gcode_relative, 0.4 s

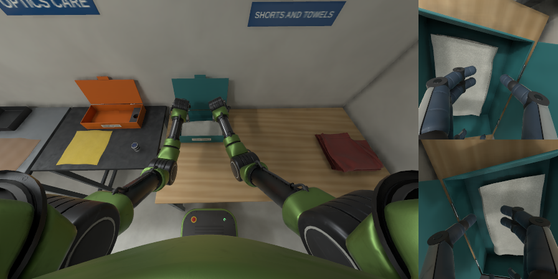R 750 -46 122, 19 0 -98, -98 8 -19, 42, tips 0 -30 146, 12 30 146, -12 29 146. L 747 157 121, 19 0 -98, 97 14 19, 42, tips 0 30 145, 12 -29 146, -12 -29 147. Base. Head 0 58. Camera 105 1 853, 53 0 -85, 0 -100 0

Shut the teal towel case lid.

T1 G91 G1 X-7.3 Y-7.8 Z13.2 A0.0 B0.0 C0.0 S42.6
T2 G91 G1 X0.8 Y-2.7 Z18.5 A0.5 B-2.7 C-0.5 S43.0
T2 M100 (thumb) 0.0 0.9 0.1
